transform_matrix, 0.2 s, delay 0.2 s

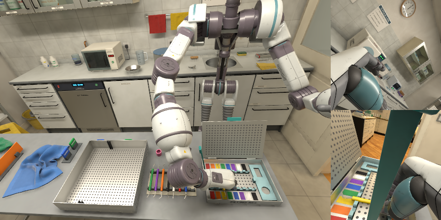R 755 -20 40, -33 18 -93, 0 98 19, 0, tips 22 46 153, 24 71 155, 9 54 92. L 760 230 409, 23 -97 1, -97 -23 -12, 119, tips 21 14 152, 30 -130 154, 6 -130 154. Base. Camera 1140 -125 703, -77 -22 -60, -22 97 -8
right matrix: -0.942 0.004 -0.334 0.755 -0.059 0.982 0.179 -0.020 0.329 0.188 -0.925 0.040; gripper: 0.000; thumb: 0.022 0.046 0.153; index: 0.024 0.071 0.155; middle: 0.009 0.054 0.092
left matrix: -0.118 -0.966 0.229 0.760 -0.017 -0.228 -0.973 0.230 0.993 -0.119 0.011 0.409; gripper: 0.119; thumb: 0.021 0.014 0.152; index: 0.030 -0.130 0.154; middle: 0.006 -0.130 0.154
base: 0.000 0.000 0.000

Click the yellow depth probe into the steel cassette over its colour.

right matrix: -0.942 0.004 -0.335 0.755 -0.059 0.982 0.178 -0.023 0.330 0.188 -0.925 0.031; thumb: 0.021 0.051 0.153; index: 0.025 0.066 0.154; middle: 0.009 0.054 0.093
left matrix: -0.118 -0.966 0.229 0.760 -0.017 -0.228 -0.973 0.229 0.993 -0.119 0.010 0.410; thumb: 0.021 0.013 0.152
